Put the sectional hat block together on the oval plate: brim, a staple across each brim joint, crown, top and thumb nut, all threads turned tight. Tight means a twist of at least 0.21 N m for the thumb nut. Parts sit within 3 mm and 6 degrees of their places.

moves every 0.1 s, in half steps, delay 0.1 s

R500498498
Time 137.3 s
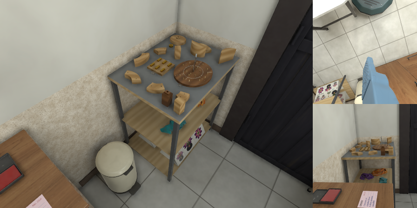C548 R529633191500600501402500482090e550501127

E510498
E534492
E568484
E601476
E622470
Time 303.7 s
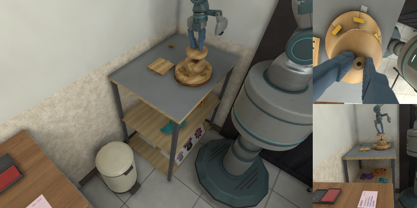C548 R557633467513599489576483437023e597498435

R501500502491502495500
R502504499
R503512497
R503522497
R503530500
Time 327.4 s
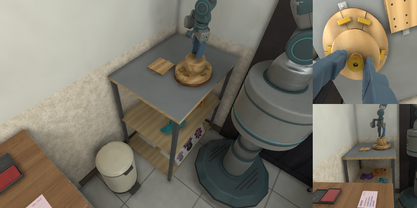C548 R552643474496600508462491592035e595499436

R490496486499380502500
R494496484501382501500
R496498481501382502500
R500498481500380500500
R504498481500378500500
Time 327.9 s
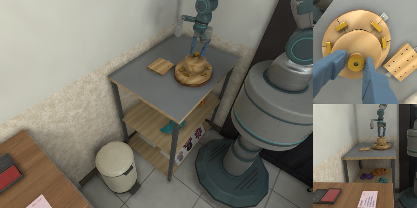C548 R550643470490600502401490512035e596499436

R510498481500376500500
R514498484500374500500
R515498486498374499500
R518498490500376500500
R520498494500376500500
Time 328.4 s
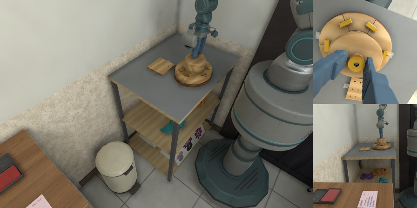C548 R552643466494600493445491417035e595500437

R522496496500376500500
R520498501500376500500
R520498506500376500500
R518498510500374500500
R515498514501376498500
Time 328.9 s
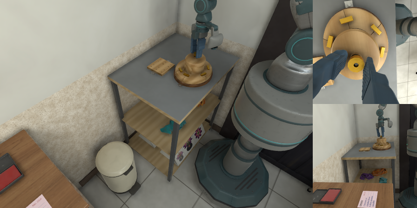C548 R556643466503600493550492414035e595500437

R512498514501376499500
R507498517500376500500
R505496518501378502500
R498498516502386502500
R495498512502406500500
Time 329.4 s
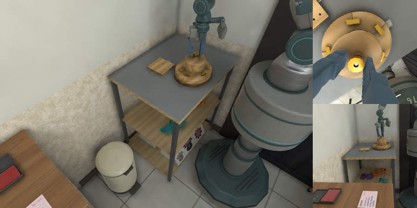C548 R558643470508600500599492507035e595500437

R498498506501448498500
R502498501500484500500
hold
hold
R501496498502500501484
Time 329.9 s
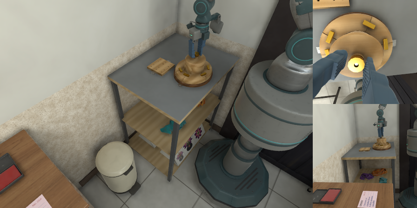C548 R558643472507600504587492548035e594500436

hold
hold
hold
hold
R506498501
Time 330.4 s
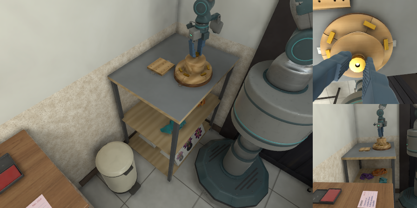C548 R557643471507600505587492548027e594500436

R505498498500520500500
R507498492500564500500
R506498488498604499490
R503498484498620499500
R500498486500620500500
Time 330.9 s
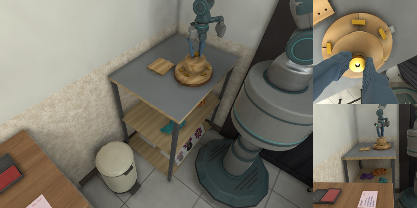C548 R558643470508600500600492500027e594500436

R497498486500620500500
R494498487498618501500
R491498489498618501500
R489498491499618501500
R488498496500618500500
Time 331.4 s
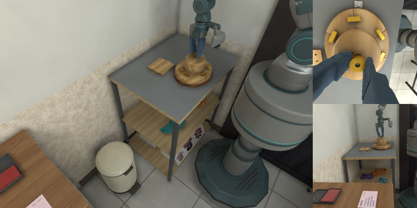C548 R556643466504600493549492413027e594500437

R487498499500618500500
R487498502500618502500
R488498504500618502500
R487498507500618500500
R489498510498618501500
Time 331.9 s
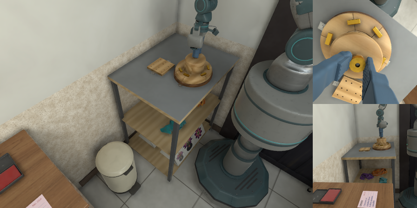C548 R552643466495600493448492415027e595500437

R492498513500618503500
R495498515500618503500
R499498515499616502500
R502498515500616500500
R505498514500614500500
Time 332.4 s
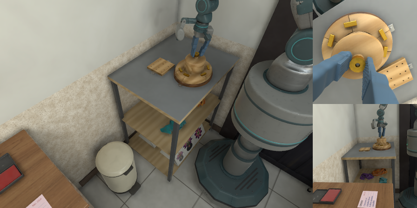C548 R550643469491600499401491493027e596499437

R508498515502614500500
R511498513502614499500
R513498511500616500500
R515498508500618500500
R517498507500618500500
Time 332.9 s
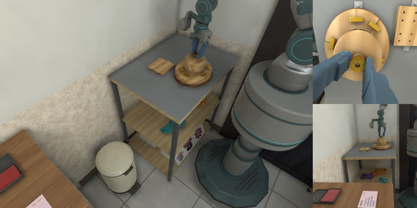C548 R552643473495600507452491587027e596499436

R518498503500618500500
R516498501500604498500
R510498500500562498500
R506498501502522500500
hold
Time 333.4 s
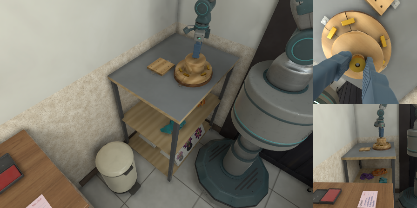C548 R555643473501600508529492595027e595500436

hold
R502498501502500499510
R502498501502500499508
hold
hold
R502498499500492500500
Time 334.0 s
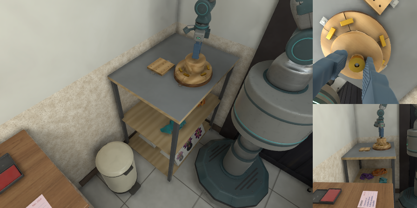C548 R555643473502600509530491595035e595500436

R501498502500470500500
R495496505500444500500
R490496502500414500500
R486498499500394502500
R487498493500384502500
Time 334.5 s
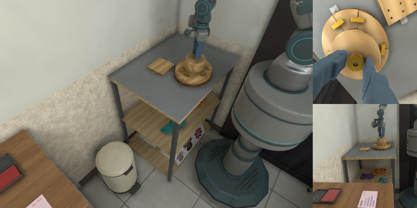C548 R553643474498600509483491598035e595499436

R486498490500382500500
R487498486502380501500
R490498484502380501500
R497498482498380501500
R500498482498382501500
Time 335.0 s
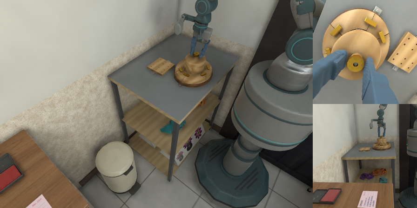C548 R550643471491600504406490533035e595499436

R502498481500380500500
R506496480500376500500
R510496482500374500500
R515498485499376502500
R517498488499376502500
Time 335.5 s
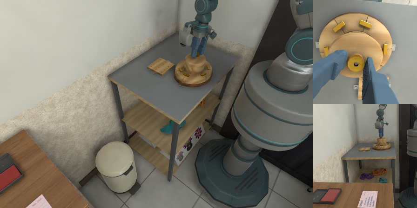C548 R551643467493600495427491432035e595500437

R519498492500376500500
R520498496500374500500
R522498498500374500500
R520498503500376500500
R519498508502376500500
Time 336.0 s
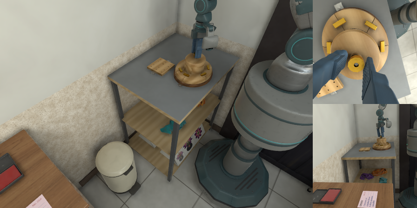C548 R555643465500600491519492402035e595500437

R517498512502376501500
R513498512501376498500
R510498515502376499500
R505498518502376499500
R501496518500382500500
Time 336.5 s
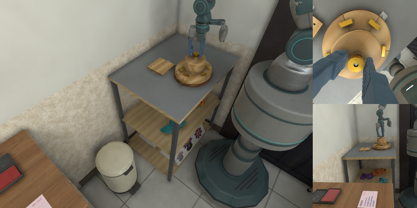C548 R558644469508600499598492484035e594500437

R497496514500392500500
R496498510502428500500
R499498502502468501500
hold
R503498499
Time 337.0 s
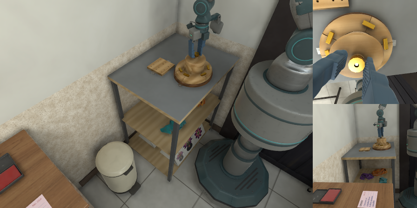C548 R557643471507600504588492547035e594500436

R503498499500502500484
hold
hold
hold
R504496500499504502500
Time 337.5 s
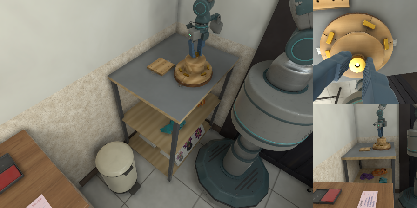C548 R557644471507600504588492547027e594500436

R505496496499540502500
R506498489500586500500
R504498484500614500500
R501498484500620500500
R498498486500618500500
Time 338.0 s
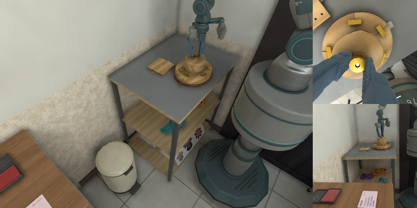C548 R558644469507600499599493488027e594500436

R495496487500618500500
R492496488498618501500
R490496490497616500500
R488496492498616499500
R486496497498618499500
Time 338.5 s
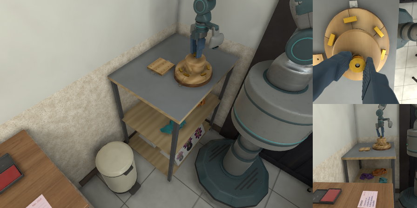C548 R555644466502600493539492408027e594500437

R485496500498618499500
R486498503498616502500
R487498506498616502500
R488498508499618503500
R491498512498618501500
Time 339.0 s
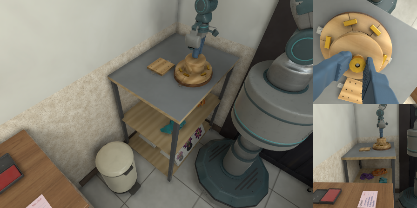C548 R552644466495600493448492415027e595500437

R494498514499616501500
R497498515499616502500
R499498517500616500500
R503498517500616500500
R506498516502614500500
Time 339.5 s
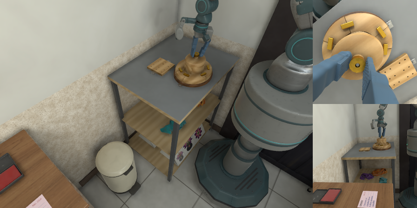C548 R550644470491600501401491513027e596500437

R510496514502614501500
R512496512503614501500
R516498511501616502500
R516498509500616500500
R518498505500618500500
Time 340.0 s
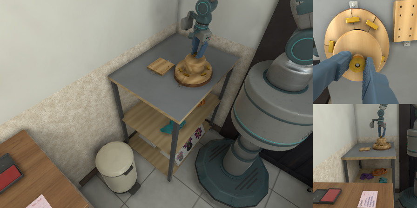C548 R552644473495600508461491592027e595499436

R518498502501616498500
R514498499500584498500
R508496501502538498500
R504496501502508500500
hold
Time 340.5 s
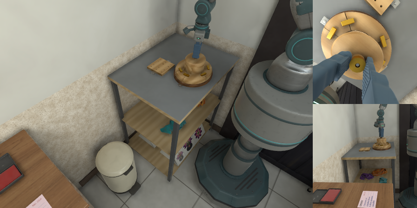C548 R555644473501600508528492596027e594500436

hold
R504496501500500500510
R504496501500500500508
hold
hold
R502498499502498499500
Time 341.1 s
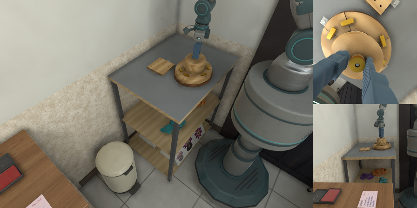C548 R555644473502600508529492595035e595500436

R501500502500482500500
R497498505500460500500
R493498504500430500500
R488498500500402502500
R486498494500388502500
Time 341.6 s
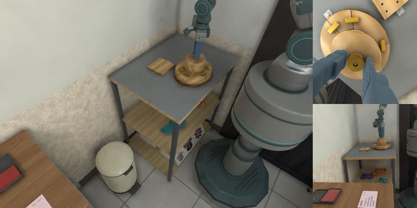C548 R554644474500600509502491600035e595500436

R485496493500384500500
R487496488502382501500
R490498486502382501500
R495498483499384501500
R497498483498384501500
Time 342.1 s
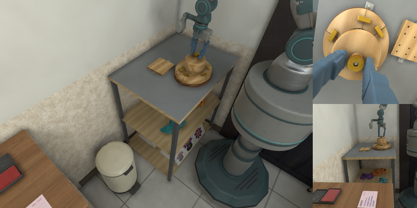C548 R550644472493600506422490562035e595499436

R499498481500384500500
R503498481500382502500
R507498480500382500500
R511498484500384500500
R514498487500384500500
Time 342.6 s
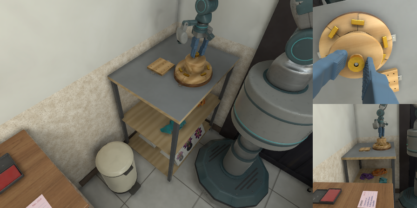C548 R550644468491600497411491454035e595500437

R516498490500384500500
R519498492500384500500
R520498495500384500500
R518498499500386500500
R516496505500390500500
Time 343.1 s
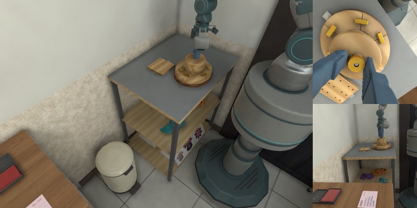C548 R554644465498600492494492401035e595500437

R512496504500422500500
R508498503500464500500
hold
hold
R501498498501502498484
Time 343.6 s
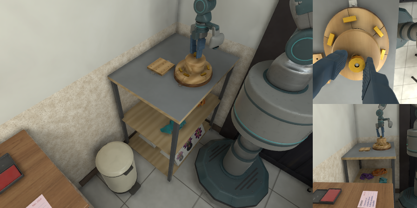C548 R556644466503600492548492413035e595500437

hold
hold
hold
R503496499499502502500
R499496497499536502500
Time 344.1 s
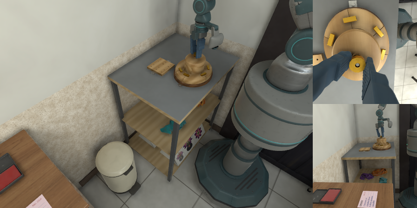C548 R556644466504600493548492412027e594501437

R492496498500584500500
R487496499500612500500
R487496501500618500500
R488496504500618500500
R489496506500618500500
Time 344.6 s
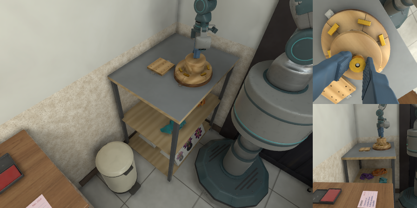C548 R553644466498600492481491402027e595500438

R489496511500618500500
R492496513500618500500
R495496514500616500500
R498496515502616501500
R501496515502618501500
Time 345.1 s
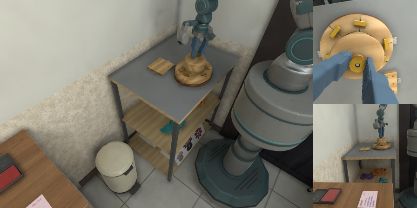C548 R550644468491600497405491469027e595500437

R504496515500616500500
R505496514500602500500
R507496510501584502500
R506496508501562502500
R506496505501546502500
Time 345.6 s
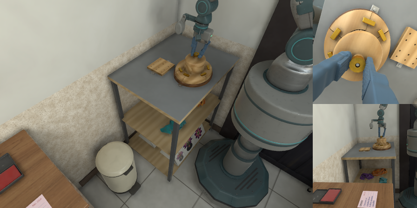C548 R551644471492600504416491553027e595499436

R505496503500528500500
hold
hold
R501496501501510501500
R503496503501518501500
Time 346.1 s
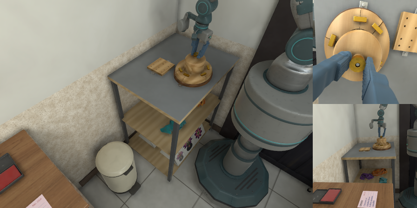C548 R552644472493600506433491574027e595499436

hold
R502496501500508500500
hold
hold
R502496501500510500500
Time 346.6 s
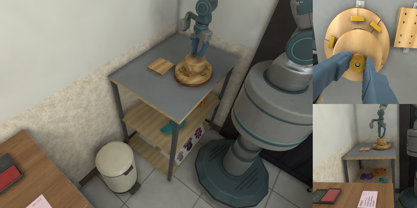C548 R552644472494600507439491579027e595499436

R502496501500514500500
R502496501502512501500
hold
hold
R500498500499504502510
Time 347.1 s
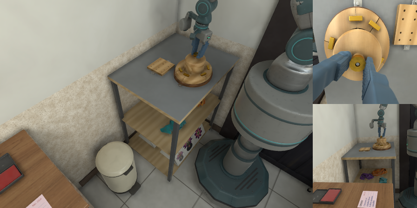C548 R552644473495600508443491582028e595499436

hold
hold
R504498498
R504494498
R502478501
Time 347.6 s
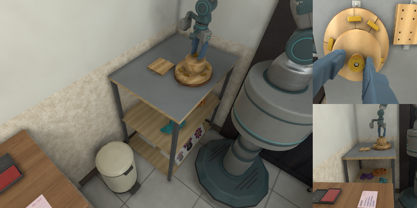C548 R552644473494600507445491583038e595499436

R501458503500500500522
R503430499
R509408494
R516396487
R521398483
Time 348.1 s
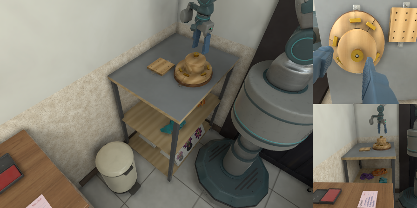C548 R552631473494600507445491583060e603494430

R520412485
R516432487
R510462492
hold
R501498498
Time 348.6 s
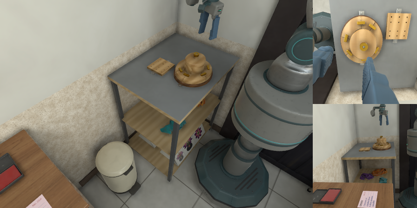C548 R556611469494600507445491583060e617487418

hold
hold
hold
hold
hold
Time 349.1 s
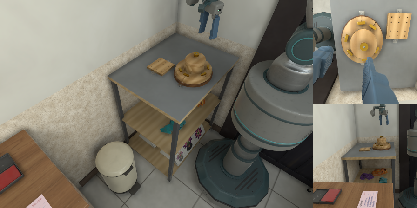C548 R556611469494600507445491583060e617487418

hold
hold
hold
hold
hold
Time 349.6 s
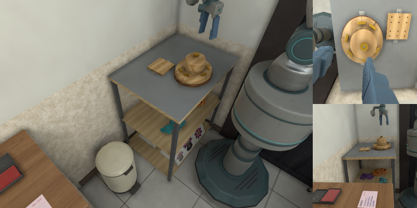C548 R556611469494600507445491583060e617487418

done
